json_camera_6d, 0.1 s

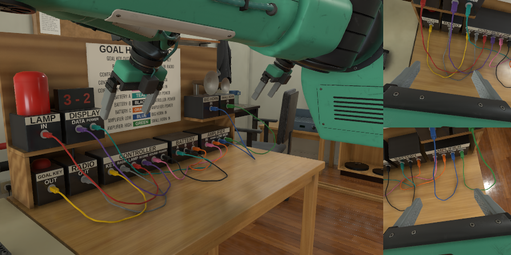R 266 -121 1152, -40 75 52, 67 -15 73, 106. L -150 -39 718, -40 76 50, 67 -13 73, 105. Base. Camera 359, 0 -98 -19
{"right": {"position": [0.266, -0.121, 1.152], "rotation": [-0.625, -0.641, 0.446, 0.672, -0.151, 0.725], "gripper": 0.106}, "left": {"position": [-0.150, -0.039, 0.718], "rotation": [-0.628, -0.631, 0.457, 0.668, -0.134, 0.732], "gripper": 0.105}, "base": [0.000, 0.000, 0.000]}

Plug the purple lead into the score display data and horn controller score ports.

{"right": {"position": [0.263, -0.122, 1.160], "rotation": [-0.624, -0.643, 0.445, 0.674, -0.154, 0.723], "gripper": 0.106}, "left": {"position": [-0.148, -0.038, 0.716], "rotation": [-0.628, -0.630, 0.457, 0.668, -0.134, 0.732], "gripper": 0.105}, "base": [0.000, 0.000, 0.000]}
